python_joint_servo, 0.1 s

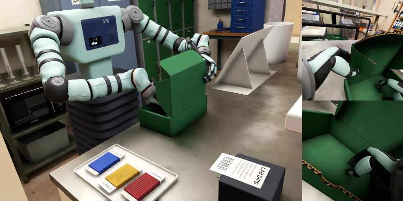R joints 49 31 -68 101 40 -81 109, 464 -20 17, 6 21 -98, 100 1 6, 15, tips 13 24 105, 17 51 105, 3 53 106. L joints 35 42 -30 99 77 -53 71, 532 108 159, -1 -79 -62, -100 -1 2, 19, tips 11 -26 103, 17 -56 104, 3 -58 104. Torso joints 372. Base. Camera 1008 -653 456, -65 65 -39, 73 68 -9
right.servo_j([0.851, 0.547, -1.187, 1.769, 0.697, -1.420, 1.905])
right.gripper.move(0.015)
right.move_thumb(0.013, 0.024, 0.105)
right.move_index(0.017, 0.051, 0.105)
right.move_middle(0.003, 0.053, 0.106)
left.servo_j([0.617, 0.741, -0.518, 1.730, 1.343, -0.927, 1.233])
left.gripper.move(0.019)
left.move_thumb(0.011, -0.026, 0.103)
left.move_index(0.017, -0.056, 0.104)
left.move_middle(0.003, -0.058, 0.104)
torso.move(0.372)
base.move(0.000, 0.000, 0.000)

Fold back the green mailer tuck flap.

right.servo_j([0.839, 0.543, -1.198, 1.745, 0.676, -1.384, 1.897])
right.gripper.move(0.024)
right.move_thumb(0.012, 0.024, 0.105)
right.move_index(0.018, 0.051, 0.105)
right.move_middle(0.004, 0.058, 0.108)
left.servo_j([0.639, 0.728, -0.524, 1.723, 1.330, -0.939, 1.257])
left.gripper.move(0.000)
left.move_thumb(0.015, -0.048, 0.094)
left.move_index(0.017, -0.040, 0.099)
left.move_middle(0.003, -0.051, 0.102)
